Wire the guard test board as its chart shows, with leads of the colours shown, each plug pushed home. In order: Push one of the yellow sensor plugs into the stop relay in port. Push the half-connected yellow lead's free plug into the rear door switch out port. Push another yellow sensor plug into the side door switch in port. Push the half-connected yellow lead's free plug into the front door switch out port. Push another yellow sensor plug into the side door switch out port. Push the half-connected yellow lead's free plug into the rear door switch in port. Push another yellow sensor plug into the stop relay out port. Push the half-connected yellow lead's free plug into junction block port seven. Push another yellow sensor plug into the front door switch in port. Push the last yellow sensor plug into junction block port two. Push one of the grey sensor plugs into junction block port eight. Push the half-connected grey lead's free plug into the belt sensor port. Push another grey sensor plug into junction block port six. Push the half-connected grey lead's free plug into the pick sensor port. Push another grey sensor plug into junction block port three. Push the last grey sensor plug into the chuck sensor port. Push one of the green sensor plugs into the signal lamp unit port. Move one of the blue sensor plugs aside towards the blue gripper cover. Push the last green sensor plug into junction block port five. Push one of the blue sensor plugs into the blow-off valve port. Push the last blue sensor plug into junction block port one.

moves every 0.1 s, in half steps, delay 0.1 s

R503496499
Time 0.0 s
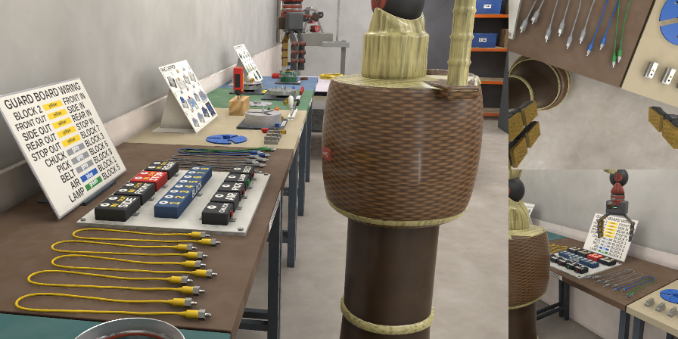C515 R526540715500600500477501597132e560397648

B501502500
B502508500
B504517500
B506526500
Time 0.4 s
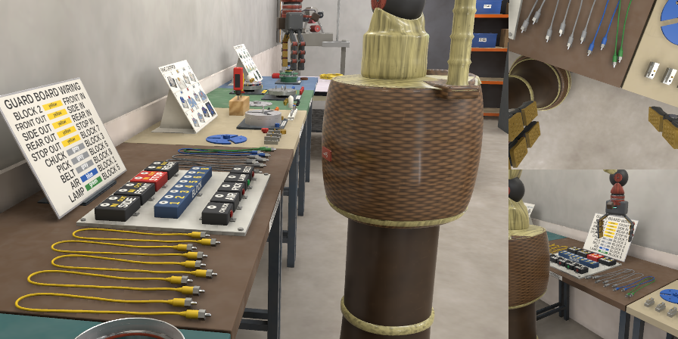C515 R526540713501600499477501597132e560397646

B508535500
B510543500
B512550500
B514556500
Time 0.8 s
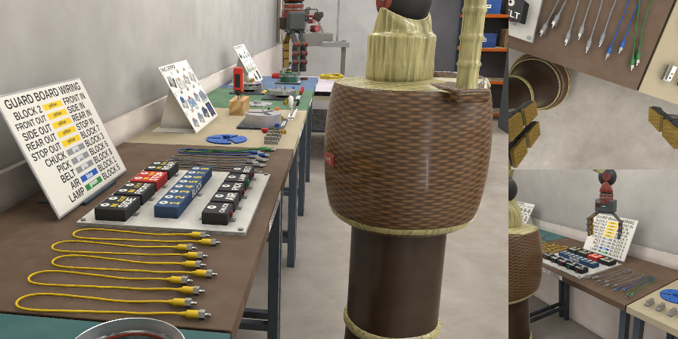C515 R526540697500600499477501597132e560397632

B515561500
B516565500
B517569501
R504498497 B517572501
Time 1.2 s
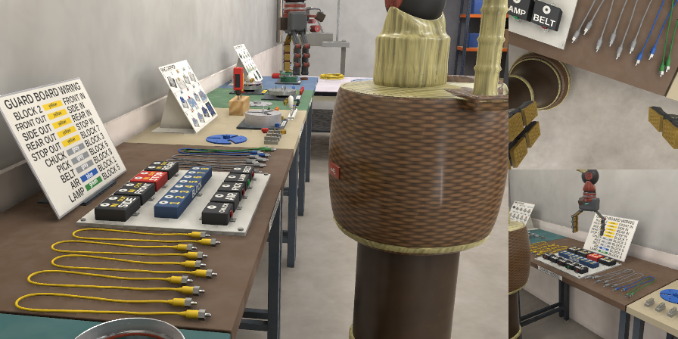C515 R525540671501600499477501597132e560397607

B517573500
B518573500
B518572500
B517569500
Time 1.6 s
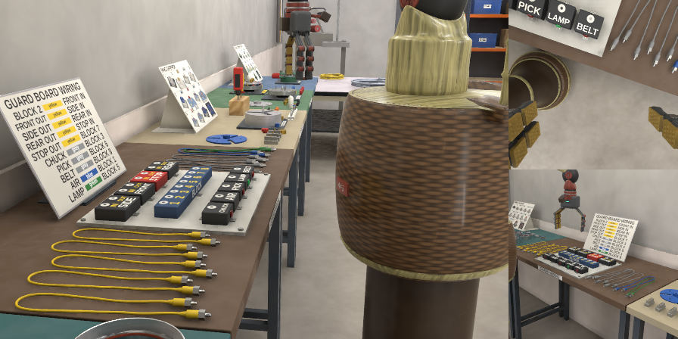C515 R525540640500600500477501597132e559397577

B515565500
B514561500
B513556500
B512550500
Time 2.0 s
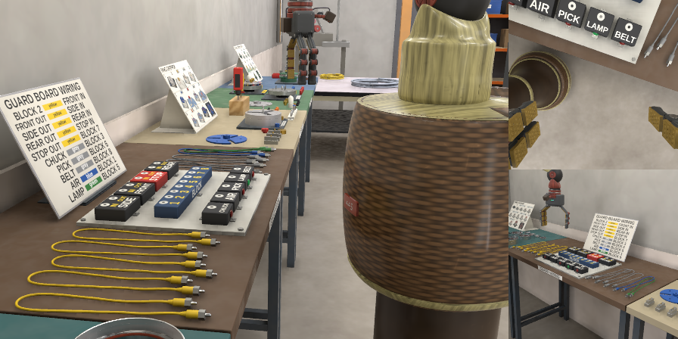C515 R525540613501600500477501597132e559398550

B510542501
B509534501
B507526500
B504518500
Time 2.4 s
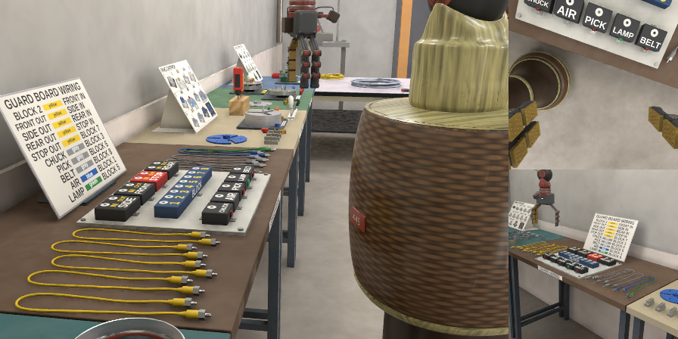C515 R524540596500600500477500597132e559398531

hold
hold
hold
hold
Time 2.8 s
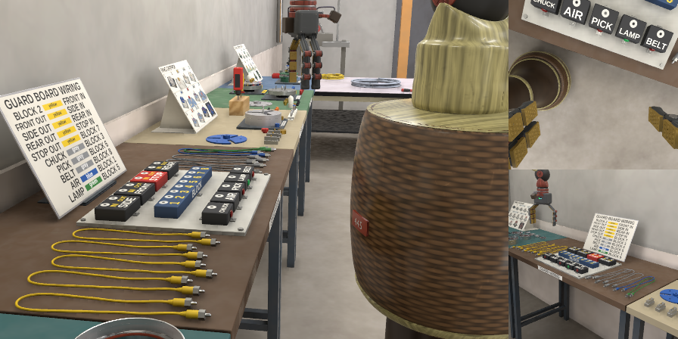C515 R525540593500600500477500597132e559398527

hold
hold
hold
hold
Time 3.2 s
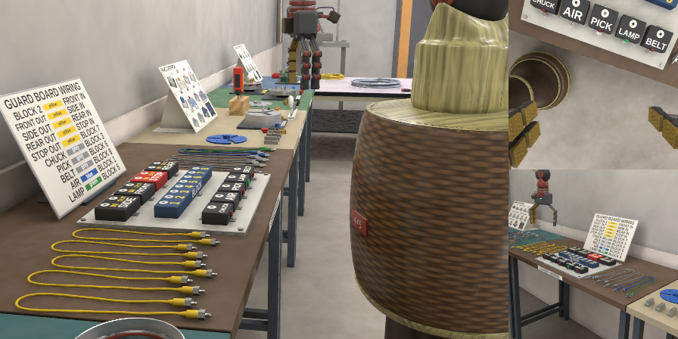C515 R524540593501600500477501597132e559397526

hold
R482490483497502496460
R458480463494504490460
R434470446494506483460
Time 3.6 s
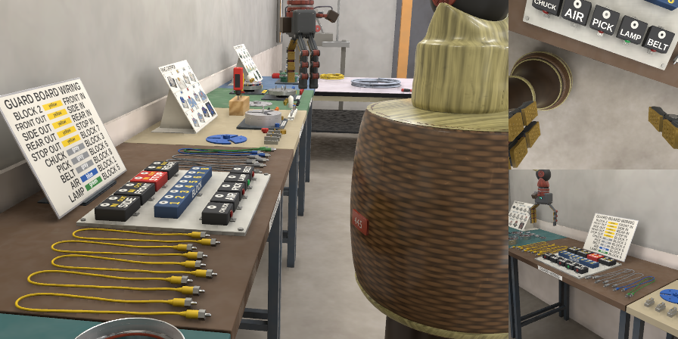C515 R522539591502600498478502598132e558397526

R421466436491508479500
R412462431489510478460
R414464432487510477460
R417464431487510477460
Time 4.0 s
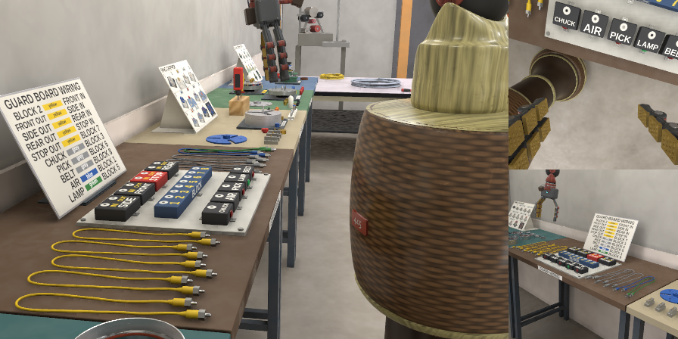C515 R505533578517598492485510598108e548397522

R417464431487510477460
R415464430489510478460
R416464429490510476460
R414464428490510476460
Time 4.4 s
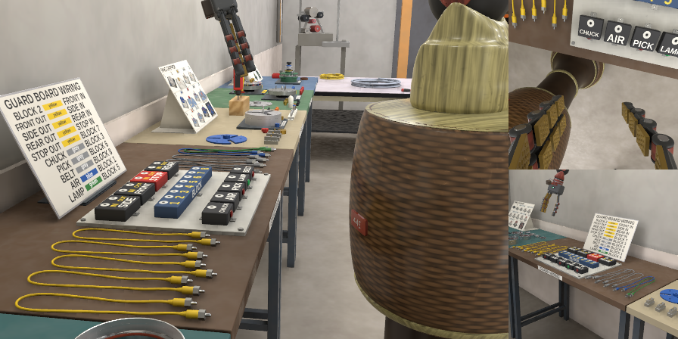C515 R487526565532593484494519598071e535401521

R413464429490510476460
R415466430490510476467
R415466430490510476500
R417466431490510476500
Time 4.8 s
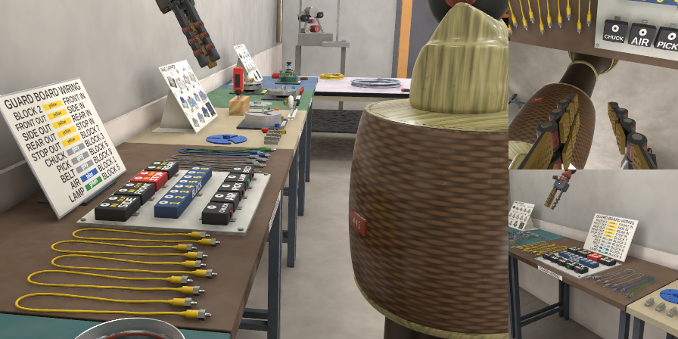C515 R469519551547585476505524597034e519409519

R419466431492508477500
R433470440494506483500
R449476451496504491500
R474484472
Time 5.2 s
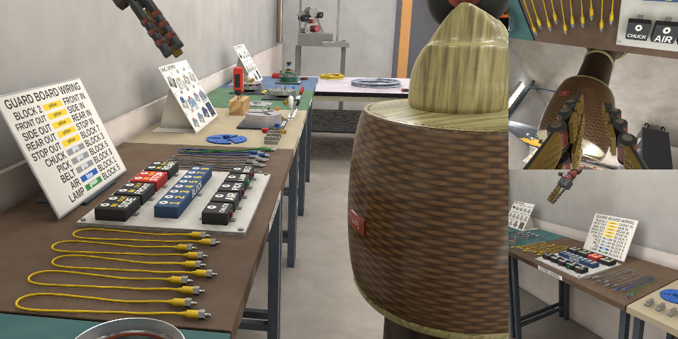C515 R452513538558576471513527596024e504420517

hold
hold
hold
hold
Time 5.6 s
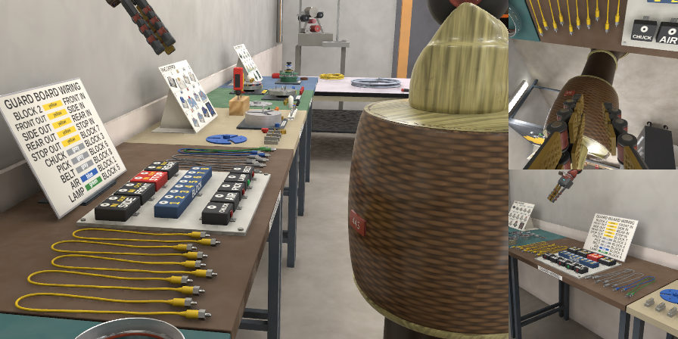C515 R450512536558576470514527595024e502422516

hold
R502496496
R505494496
hold
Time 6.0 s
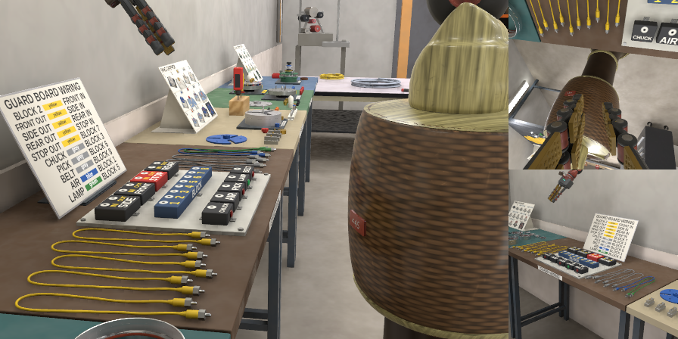C515 R450512536558576470514527595024e501423516

hold
hold
hold
R504498497
R504504497e489520503
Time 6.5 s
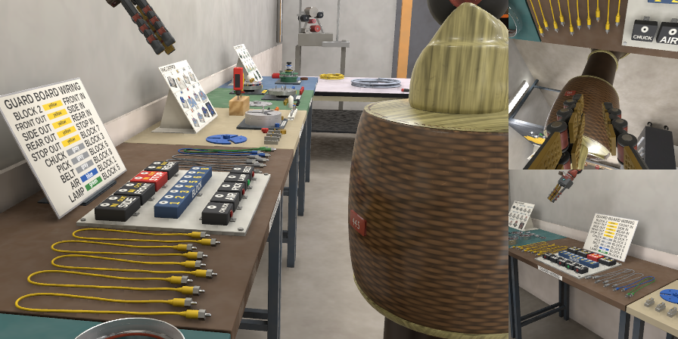C515 R450512536558576470514527595024e502422516

R504512497e489530503
R504520497e489538503
R504526497e489544503
R504532497e489550503
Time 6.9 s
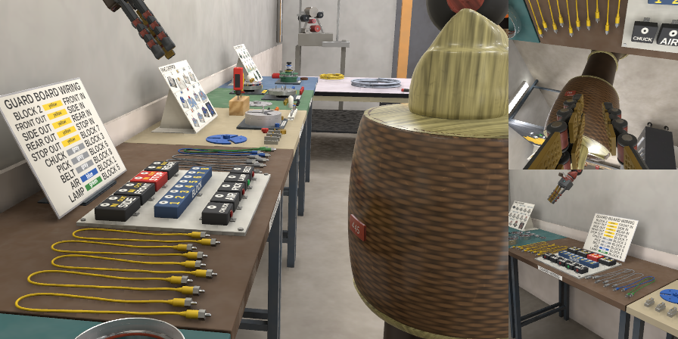C515 R450515536558576470514527595024e502425516

R504540497e489556503
R503546499500500500500e489560503
R503554499e486562504
R504548497e489558503
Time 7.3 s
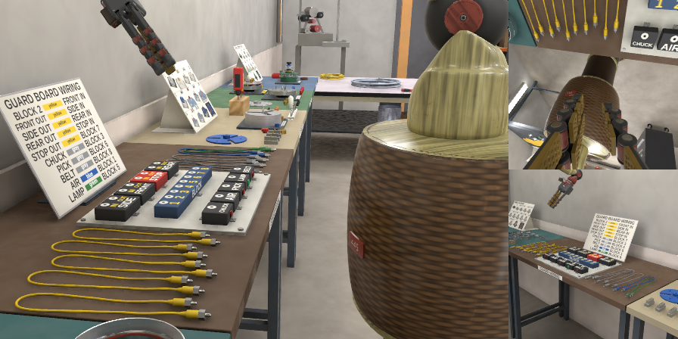C515 R450524536558576470514527595024e501434516

R504542497e490556501
R504538497e492554502
R505538498e492554502
R504538497e492554502
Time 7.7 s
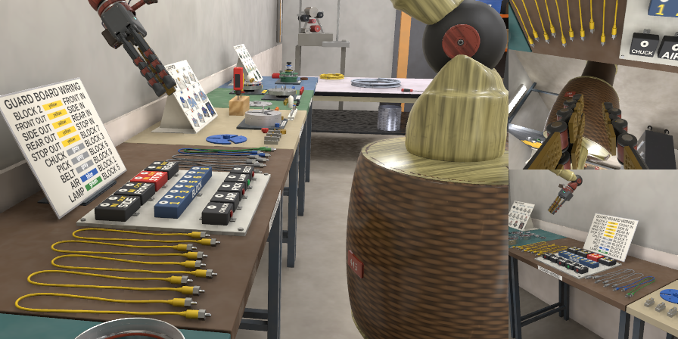C515 R450534536558576470514527595024e501443516

R504540497e489556503
R503538499e489554503
R503536499e492552502
R504536497e492552502
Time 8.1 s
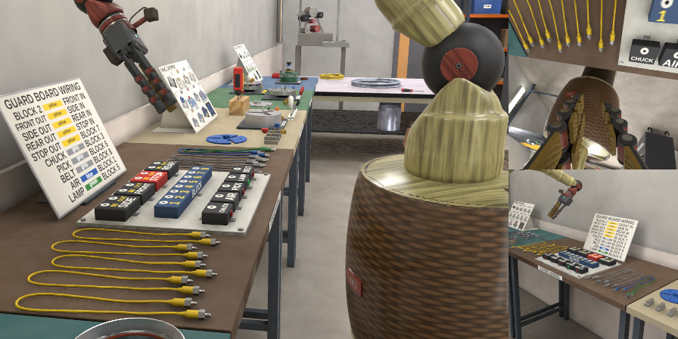C515 R450543536558576470514528595024e501452516

R504538497e492554502
R504538497e492554502
R503540499e491556504
R503540499e492554502
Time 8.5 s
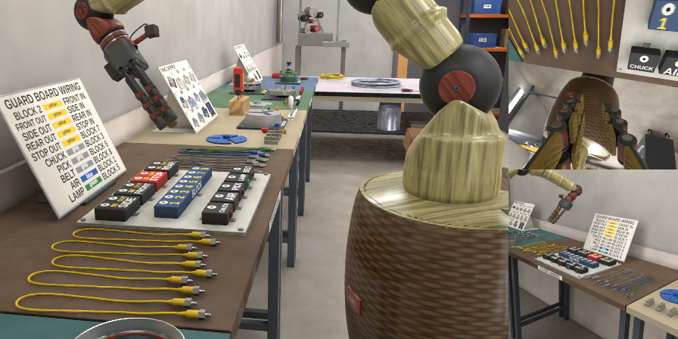C515 R450551536558576470514527595024e501461516

R504540497e492552502
R504538497e492552502
R504538497e492552502
R503536499e492552502
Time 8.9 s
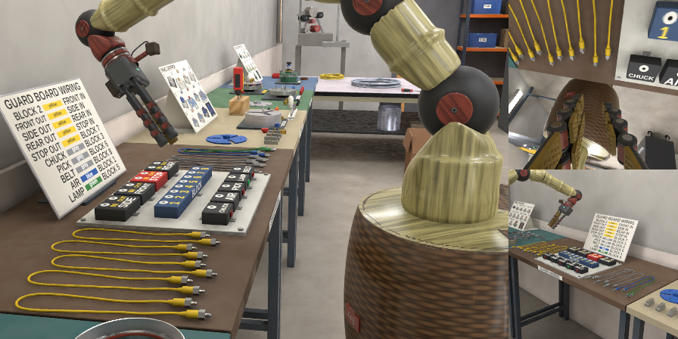C515 R450560536558576470514527595024e501469516

R503536499e492552502
R504536497e492552502
R504538497e492552502
R504538497e492552502
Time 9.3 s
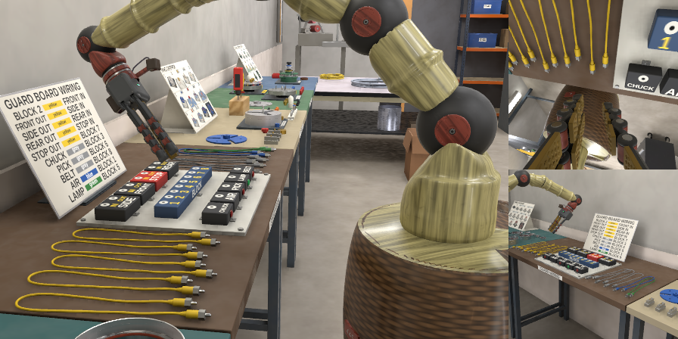C515 R450568536558576470514527595024e501478516

R503538499e492552502
R503536499e492550502
R503532499e492548502
R504534497e492548502
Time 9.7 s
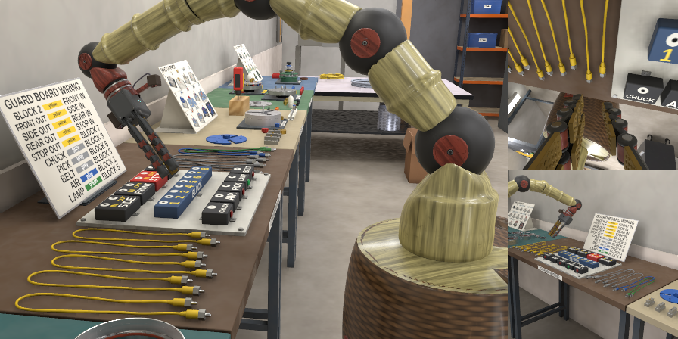C515 R450577536558576470514527595024e501486516

R504534497e492548502
R504534497e492548502
R503534499e492548502
R503534499e492548502
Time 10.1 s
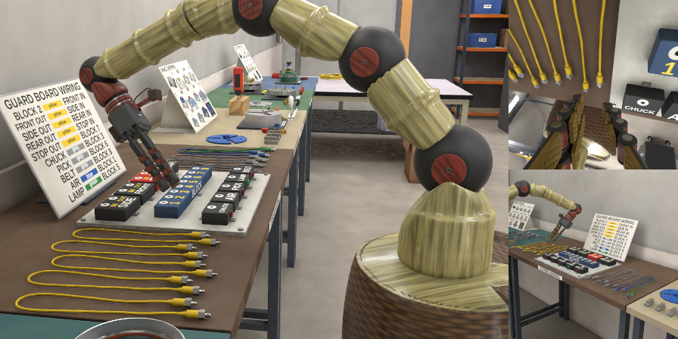C515 R450584536558576470514527595024e501494516

R503534499e492548502
R503532499e492548502
R504532497e492548502
R502528496e493546501
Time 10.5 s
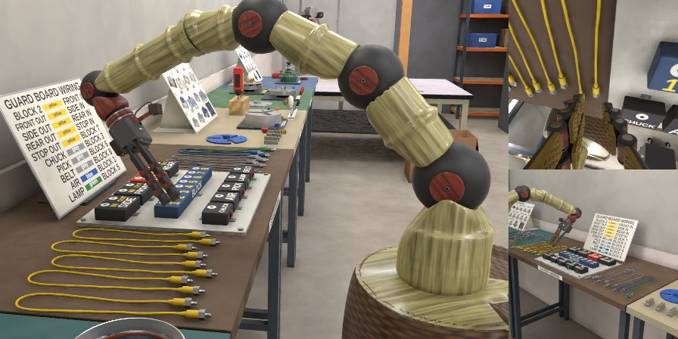C515 R450592536558576470514527595024e501502516

R502520496e495542502
R503510499e495532502
R503504499e493520501
Re492512502
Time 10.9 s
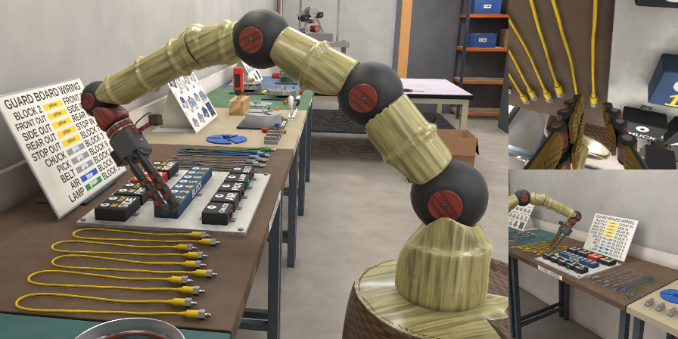C515 R450597536558576470514528595024e501508516

hold
hold
R514502496
R527506492
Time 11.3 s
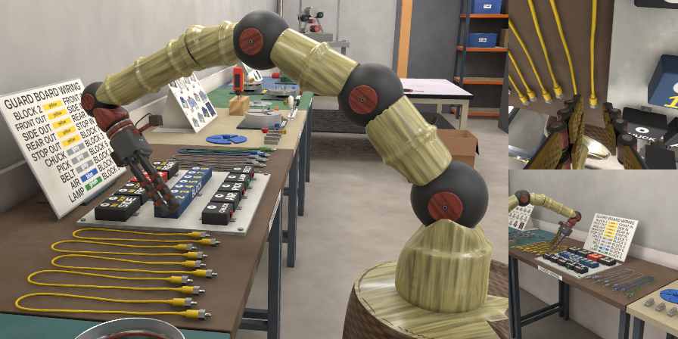C515 R450597536558576470514527595024e501508516

R542510489
R549512486
R550520484
R544526483
